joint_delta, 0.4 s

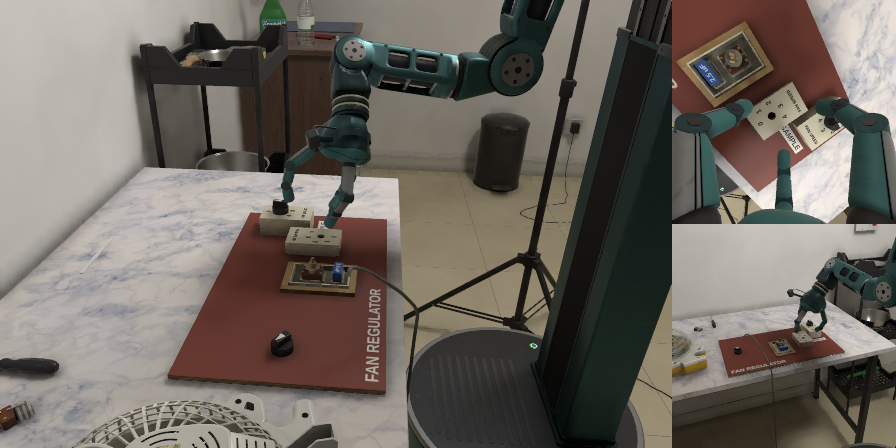R joints -8 5 93 42 -94 65, 448 137 791, 33 13 -93, 49 -87 5, 83, tips 0 -50 153, 43 25 153, -43 25 152. Torso joints 709. Camera 349 942 1186, 8 -88 -47, -100 -9 1

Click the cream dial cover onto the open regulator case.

R488557428490473539501t500500500i500500500m500500500
